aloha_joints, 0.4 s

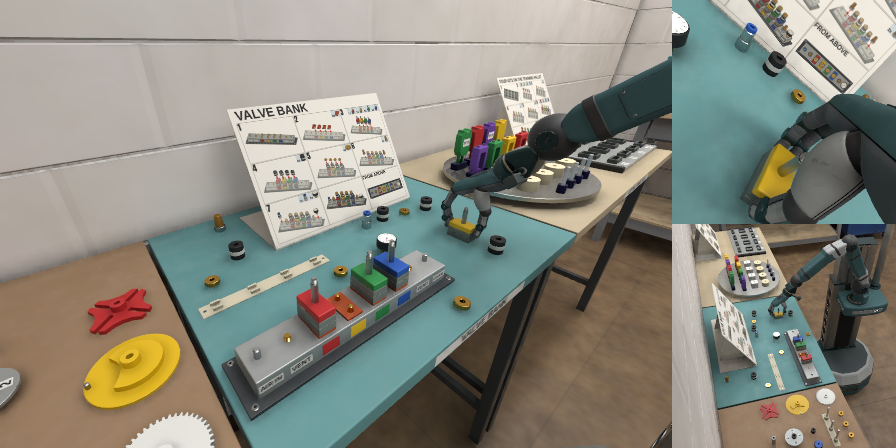R joints 81 17 110 15 6, 161 -550 27, 6 0 -100, 7 -100 1, 49, tips 15 13 124, 22 76 125, 4 77 125. Torso joints 472. Base. Camera 713 -192 360, -47 -74 -47, -84 54 -2
[1.422, 0.305, 1.914, 0.269, 0.096, 0.51, 0.015, 0.013, 0.124, 0.022, 0.076, 0.125, 0.004, 0.077, 0.125, 0.472, 0.000, 0.000, 0.000]

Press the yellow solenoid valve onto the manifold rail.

[1.422, 0.311, 1.916, 0.262, 0.092, 0.35, 0.016, 0.022, 0.123, 0.021, 0.072, 0.125, 0.004, 0.074, 0.125, 0.472, 0.000, 0.000, 0.000]
